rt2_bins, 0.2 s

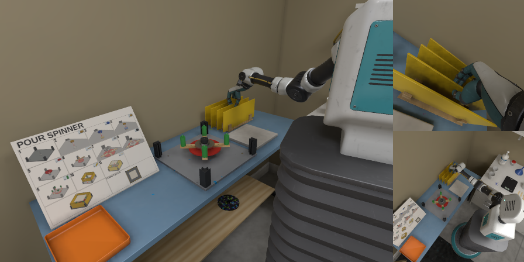R 547 -606 121, 9 -2 -100, 96 -26 9, 15, tips 15 31 124, 24 62 125, 6 62 126, -10 40 66, -21 39 59. Base. Camera 54 576 573, 49 -76 -44, -85 -52 -5

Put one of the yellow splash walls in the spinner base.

0 128 128 128 128 128 128 235 128 131 128 128 125 128 128 123 127 128 128 128 128 128 128 128 128 128
